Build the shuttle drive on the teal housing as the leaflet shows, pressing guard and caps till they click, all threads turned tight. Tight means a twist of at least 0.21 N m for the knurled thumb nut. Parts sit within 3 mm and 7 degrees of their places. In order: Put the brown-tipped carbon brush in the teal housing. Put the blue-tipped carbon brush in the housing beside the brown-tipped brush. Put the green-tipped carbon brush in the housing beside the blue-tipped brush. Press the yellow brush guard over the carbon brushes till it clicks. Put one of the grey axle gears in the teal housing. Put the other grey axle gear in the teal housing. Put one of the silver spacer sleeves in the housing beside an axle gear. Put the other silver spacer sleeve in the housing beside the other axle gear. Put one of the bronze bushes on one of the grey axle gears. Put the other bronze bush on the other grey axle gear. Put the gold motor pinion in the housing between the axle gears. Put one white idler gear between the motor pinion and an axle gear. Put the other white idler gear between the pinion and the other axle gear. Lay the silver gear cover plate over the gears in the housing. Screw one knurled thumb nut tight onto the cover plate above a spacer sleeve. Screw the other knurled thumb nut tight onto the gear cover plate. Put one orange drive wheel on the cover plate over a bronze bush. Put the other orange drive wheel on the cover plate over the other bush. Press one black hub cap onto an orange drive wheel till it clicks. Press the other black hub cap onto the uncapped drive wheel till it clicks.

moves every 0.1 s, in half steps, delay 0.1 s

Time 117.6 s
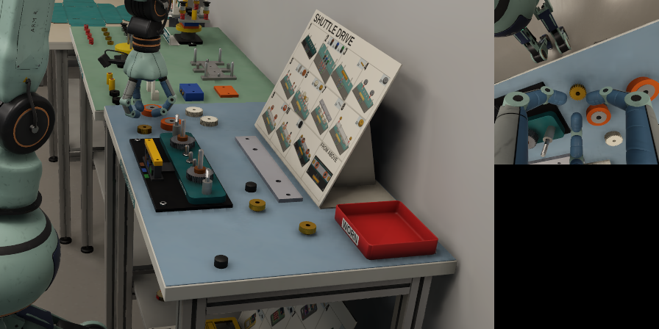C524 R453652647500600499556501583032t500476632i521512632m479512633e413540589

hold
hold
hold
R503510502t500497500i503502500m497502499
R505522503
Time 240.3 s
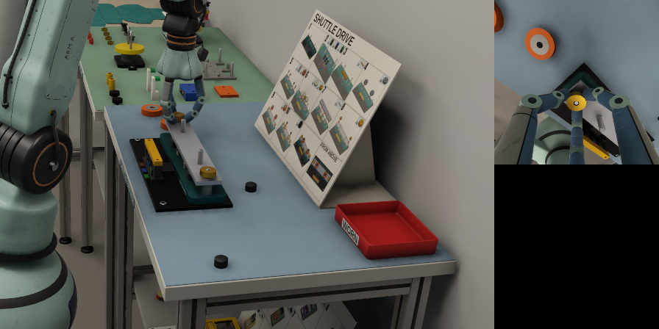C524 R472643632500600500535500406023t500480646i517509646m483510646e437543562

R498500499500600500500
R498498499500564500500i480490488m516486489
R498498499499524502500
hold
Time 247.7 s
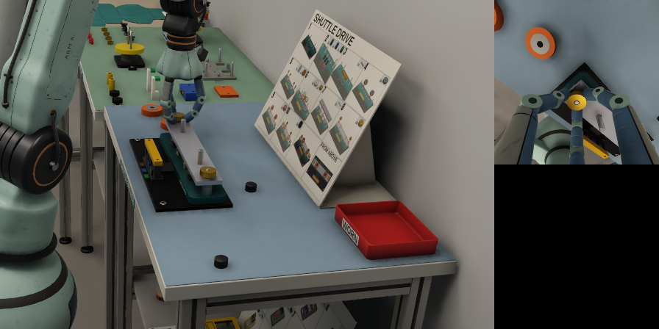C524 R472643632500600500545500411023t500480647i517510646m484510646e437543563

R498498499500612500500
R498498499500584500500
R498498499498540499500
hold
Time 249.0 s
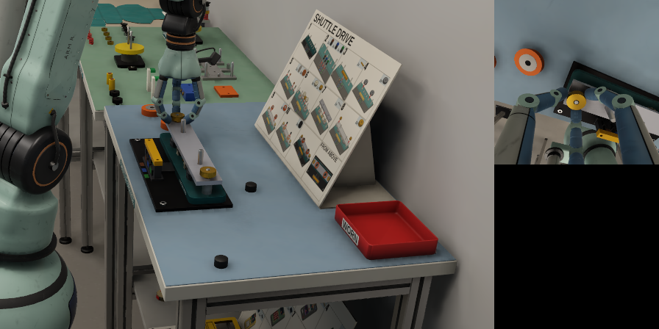C524 R472643632500600500526500403031t500476647i520512646m480510646e437543562

R500500500500392500500m499501500
R500500500502390501500i501500500m499501500
R500500500502392501500
R500500500500392500500
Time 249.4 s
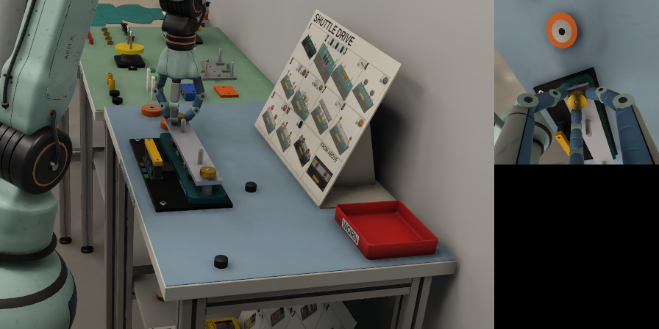C524 R472643632500600500589500454033t500475647i521512646m479512646e437543562

R500500500500392500500
R500500500502394501500
R500500500502390501500
R500500500500392500500
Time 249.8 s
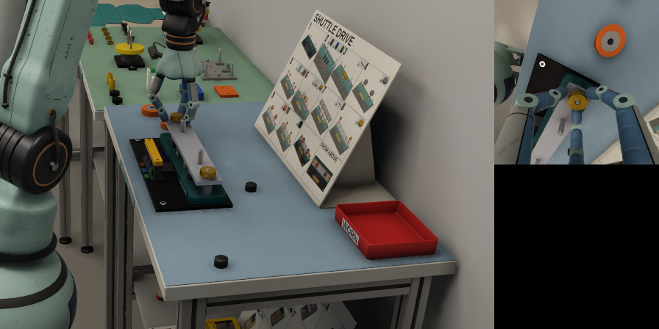C524 R472643632500600500590500543034t500475647i522512646m478512647e437543562

R500500500500392500500
R500500500500390500500
R500500500502392501500
R500500500502394501500
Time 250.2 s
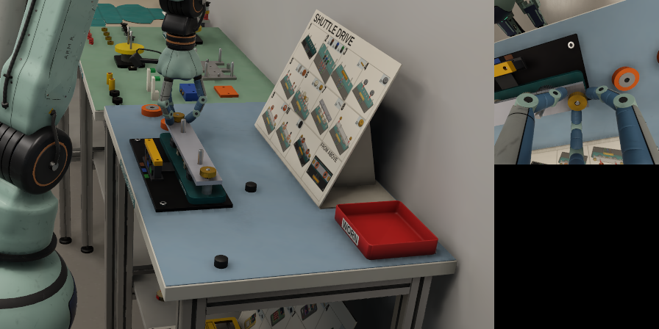C524 R472643632500600500539500592034t500475647i522512646m478512646e437543562

R502500501500392500500
R500500500500392500500
R500500500500390500500
R500500500500392500500
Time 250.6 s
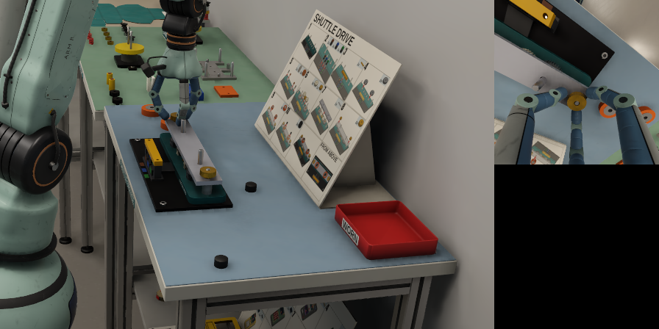C524 R472643632500600500459500591034t500475647i522512646m478512646e437543562

R500500500502392501500
R500498500502392501500
R500498500500392500500
R500500500500392500500
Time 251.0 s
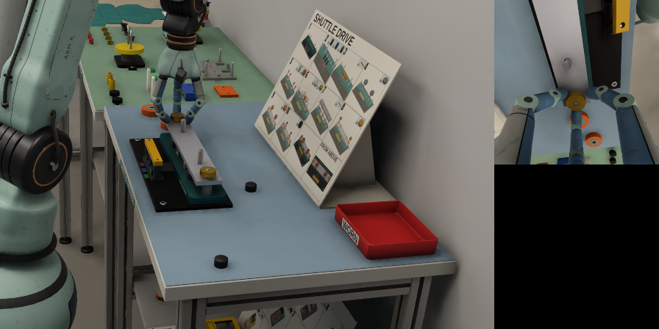C524 R472643632500600500402500522034t500475647i522512646m478512646e437543562

R500502500502392501500
R500500500502392501500
R500500500503394500500
R500500500503416500500
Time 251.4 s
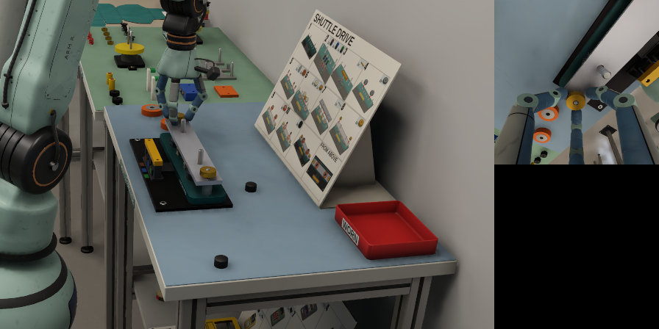C524 R472643632500600500418500443034t500475647i522512646m478512646e437543562

R500500500500460500500
hold
R500500500500500500500
hold
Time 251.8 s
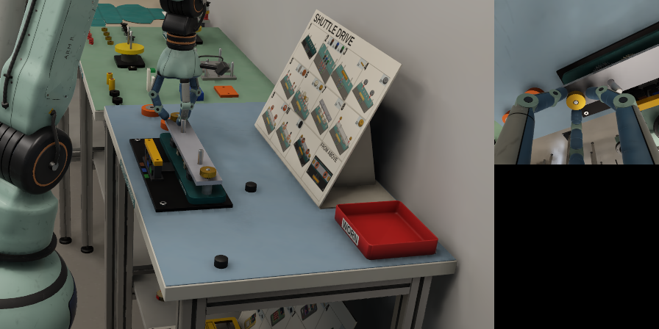C524 R472643632500600500437500423034t500475647i522512646m478512646e437543562

hold
Rt500505500i496498500m504498500
hold
Rt500506500m504498500
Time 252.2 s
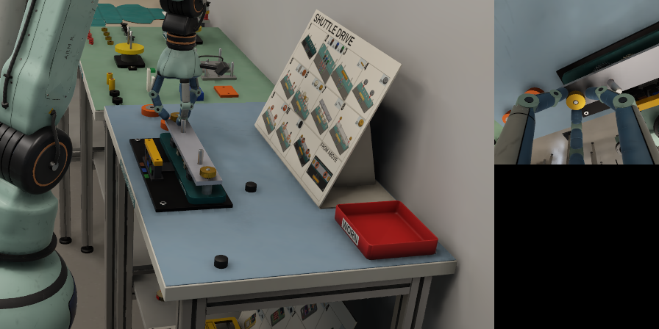C524 R472643632500600500437500423028t500478647i519511646m481511647e437543562

Rt500500499i496498500m504498500
Ri496498500m501500500
Rt500508497i493496497m508496497
Rt500522491i479488487m522487487
Rt500527487i473485481m528484480
R500500500500524500500t500525487m527484481
R498500499500566500500t500527485i471483478m530482477
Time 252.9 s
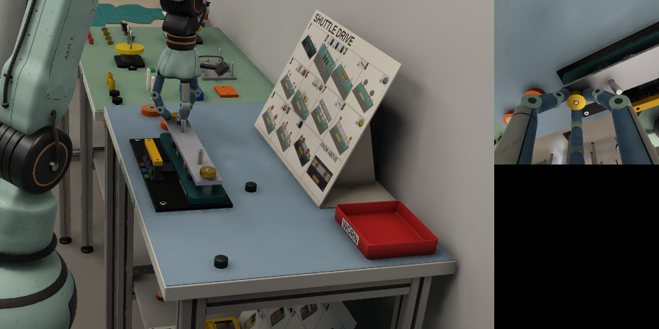C524 R472643632500600500435500424022t500480646i516510646m484510646e437543562

R498498499498594499500t500528484i469482476m531480476
R498498499497602500500t500529483i468481475m532480474
R501498498500606500500t500532480i465480471m535478470
R501498498500606500500
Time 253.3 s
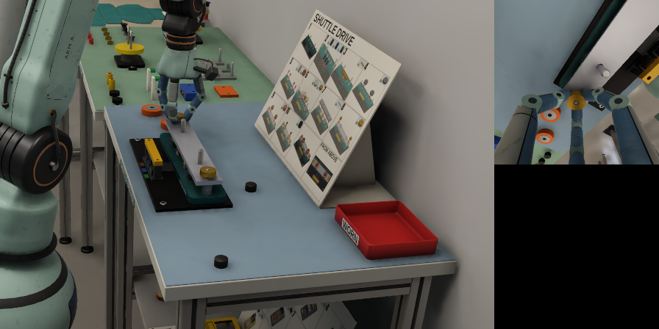C524 R472643632500600500403500474022t500480646i516509646m484510646e437543562

R498498499497606500500
R498498499497604500500
R500498497500604500500
R500498497500604500500
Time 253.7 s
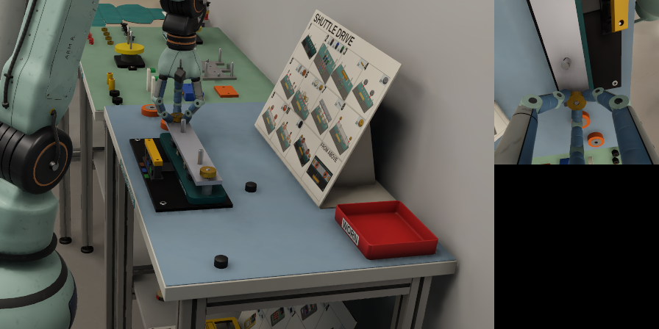C524 R472643632500600500420500560022t500481646i516510646m484510646e437543562

R498498499498606499500
R498498499497606500500
R500498497499604502500
R500498497500606500500
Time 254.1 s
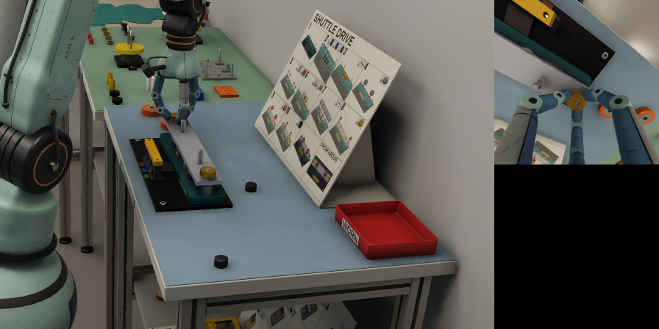C524 R472643632500600500487500599022t500481646i516510646m484510646e437543563

R498498499498606499500
R498498499498606499500
R501498498500604500500
R500498497500604500500
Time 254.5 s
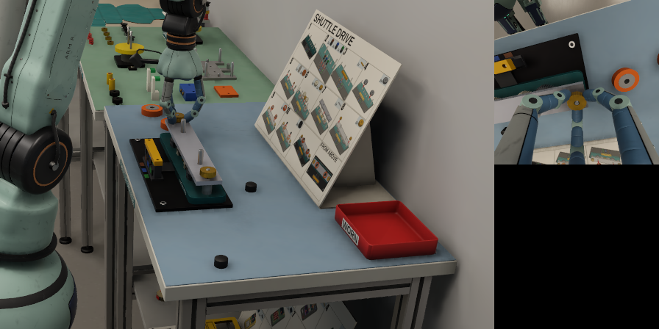C524 R472643632500600500562500578022t500482646i516510646m484511646e437543562

R500498497500606500500
R500498497500606500500t500530482i465479470m534476470
R500498497497606500500
R500498497497604500500
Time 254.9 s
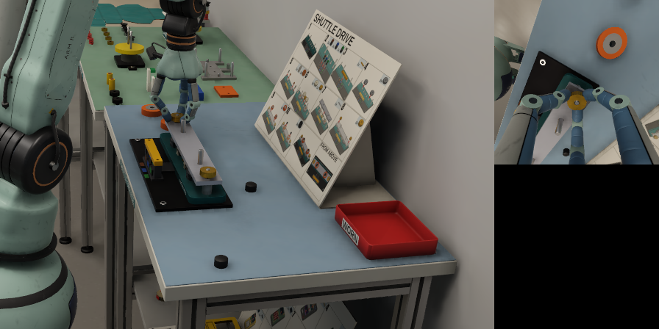C524 R472643632500600501598500519022t500481646i517510646m484511646e437543562

R500498497500588500500
R500498497500562500500
R498498499500544500500
R498498499498534499500
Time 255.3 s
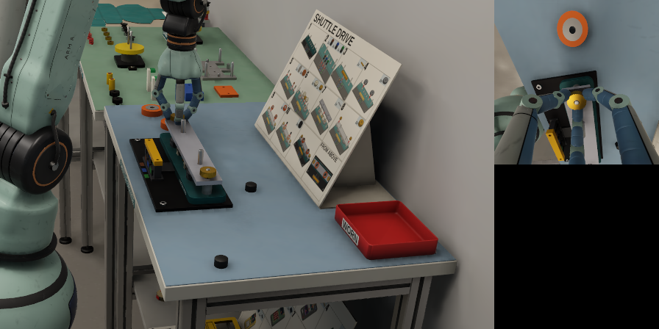C524 R472643632500600500590500456022t500481646i517508646m485511646e437543563

R498498499498530499500
R498498499500528500500
R500498500500528500500t500531481i463481470m532475470
R500498500500528500500
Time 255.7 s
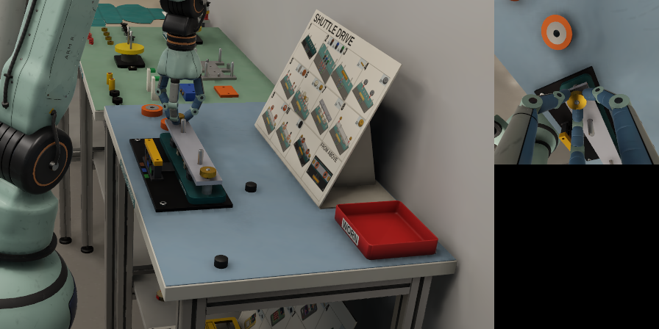C524 R472643632500600500577500436022t500481646i518508646m485511646e437543562

R498498499500526500500
R498498499498524499500
R498498499498524499500
R500498500500524500500
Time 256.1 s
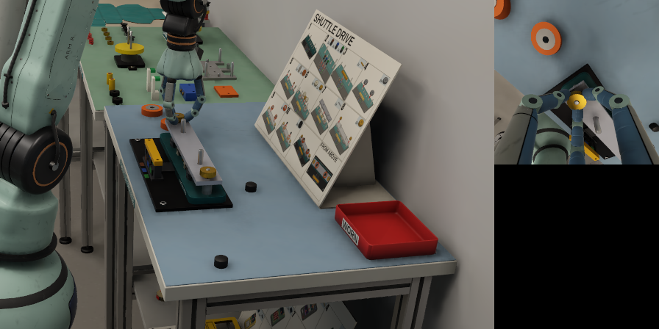C524 R472643632500600500562500422022t500481646i518508646m485511646e437543563

R501498498500522500500i462482470
R498498499500520500500
R498498499500518500500
R501498498500518500500
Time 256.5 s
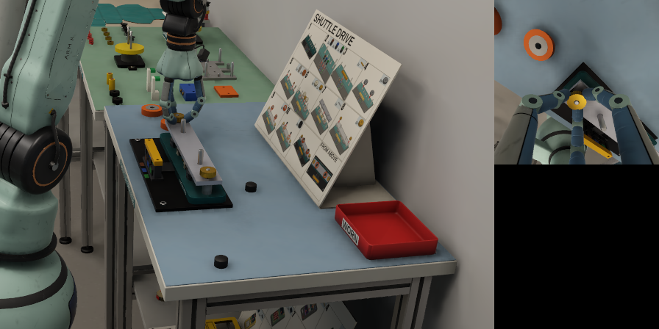C524 R472643632500600500547500412022t500481646i518508646m485511646e437543562

R500498500500518500500i462483470m531474471
R500498500500516500500
R500498497500512500500
hold
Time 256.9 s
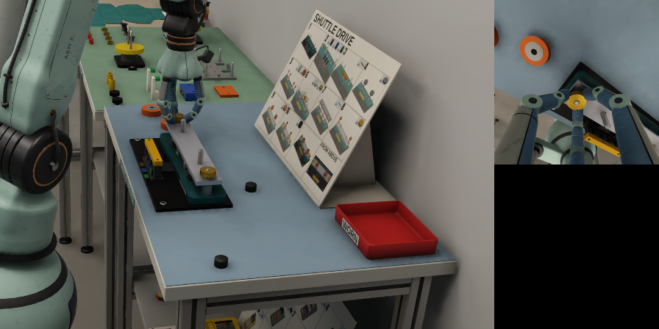C524 R472643632500600501538501407022t500481646i517508646m485511646e437543562

hold
Ri462484469m531473470
hold
hold
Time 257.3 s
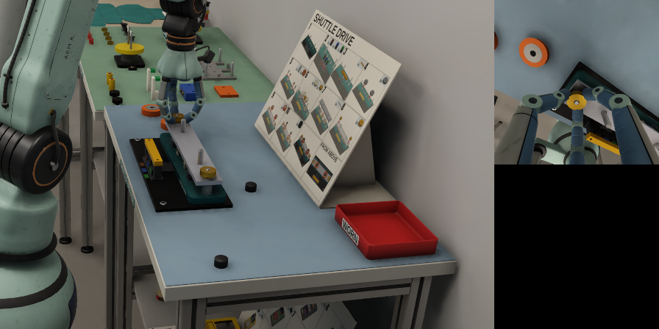C524 R472643632500600501536501407022t500481646i517509646m485510646e437543562

R498498499498508499500
R498498499498516499500
R498498499499518502500
R500498497499518502500
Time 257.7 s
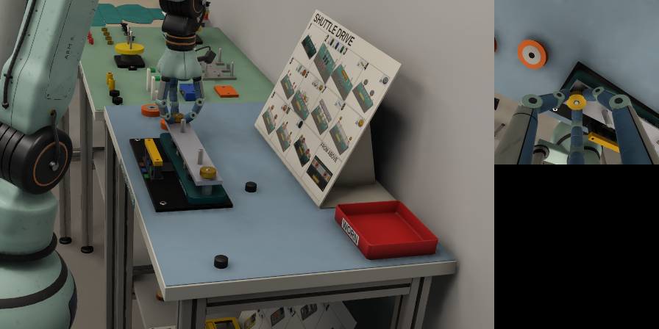C524 R472643632500600500529500404022t500481646i517509646m484510646e437543562

R500498497500518500500
R498498499500520500500
R498498499500520500500
R498498499498518499500
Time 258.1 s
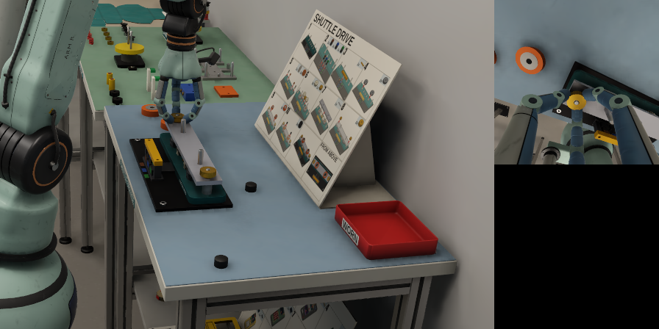C524 R472643632500600500518500402022t500481646i517509646m484510646e437543562

hold
hold
Rt501531481i462484469m531472470
hold
hold
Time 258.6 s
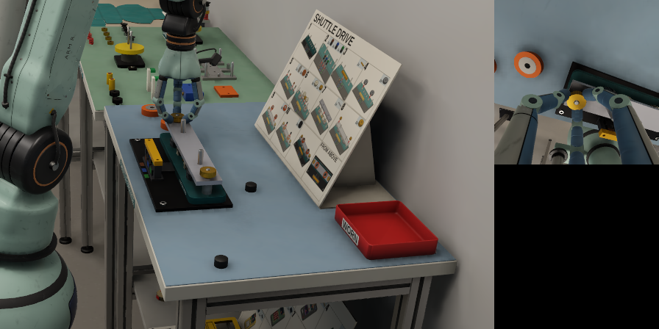C524 R472643632500600500511500401022t500481646i517509646m485510646e437543562

R501498498500510500500
R501498498500518500500
R498498499500520500500
R498498499500520500500
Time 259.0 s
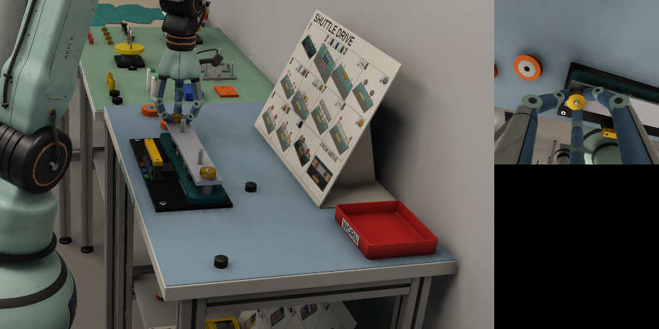C524 R472643632500600500503500400022t500481646i517509646m485510646e437543562

R500498497499520502500
R501498498499520502500
R500498500500520500500
R498498499498520499500t501531481i461485469m530471470
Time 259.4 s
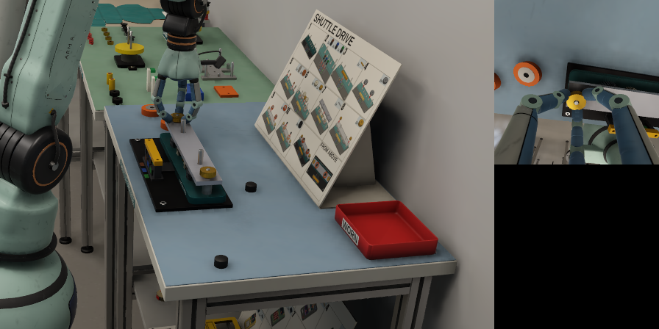C524 R472643632500600500488500401022t500481646i517508646m485510646e437543562

hold
R501498498500506500500
hold
hold
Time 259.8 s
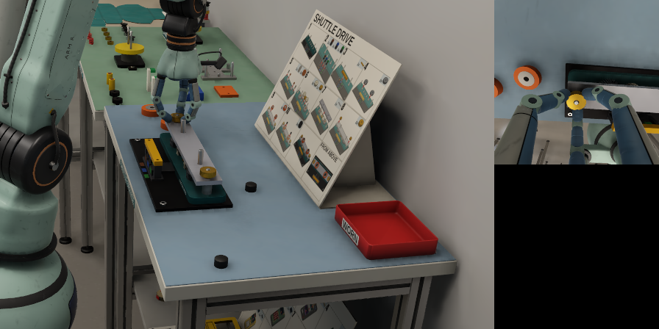C524 R472643632500600500483500401022t500480646i517508646m485510646e437543562

Rt501531481i460487469m529470470
hold
hold
R500498500500496500500t501517492i478491488m518484487
R500498500500484500500t500499500i500499500m501500500
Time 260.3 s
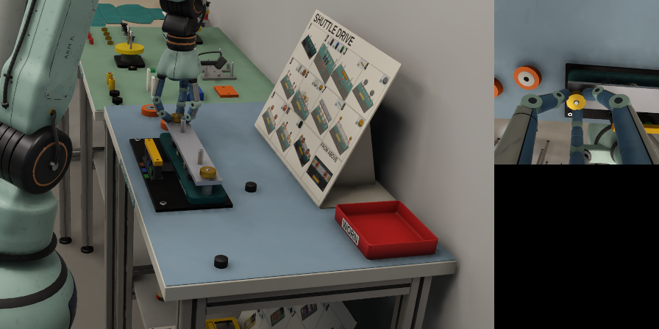C524 R472643632500600500484500401022t500480646i517508646m485510646e437543562

R501498498500452500500t500498500i502501500m498501500
R500498500500416500500t500496500i503502500m497502500
R500500500500400500500i503501499m498502499
R500500500500398500500i502500500
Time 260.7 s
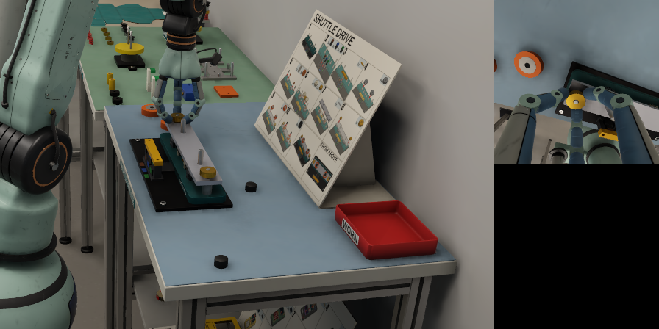C524 R472643632500600500530500405029t500476647i520510646m482512646e437543562

R500500500502396501500t500499500i501500500m498501500
R500500500502394501500i501501501m498501501
R500500500500394500500i500502501m498500501
R500500500500396500500
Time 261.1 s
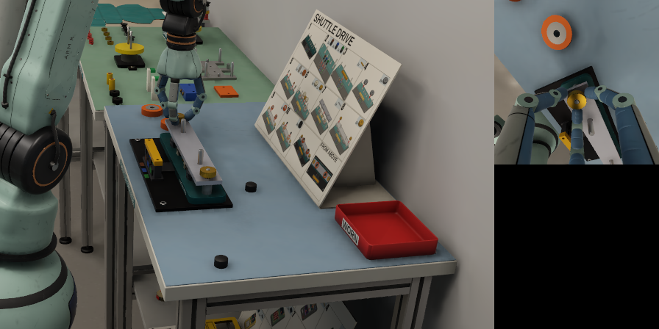C524 R472643632500600500589500454032t500475647i522511646m480513646e437543562

R500500500502396501500m499500500
R500500500502396501500i500501500m499500500
R500500500500396500500
R500500500500404500500
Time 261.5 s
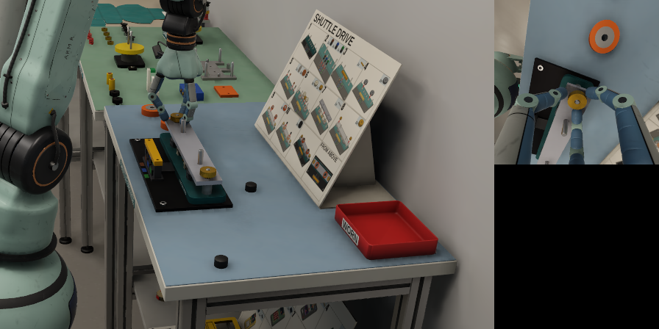C524 R472643632500600500595500532033t500475647i522512647m479513647e437543562

R500500500500440500500
R500500500500478500500
hold
hold
